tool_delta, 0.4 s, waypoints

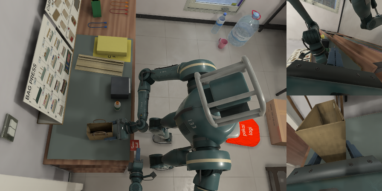R -64 1181 284, -91 41 -8, -10 -1 100, 72. L 114 1159 180, 9 35 93, -3 94 -35, 0. Base. Camera 1259, 11 91 40, 99 -12 0

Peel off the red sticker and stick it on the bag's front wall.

R500500500500500500494 L500500500500500500501 B500500500
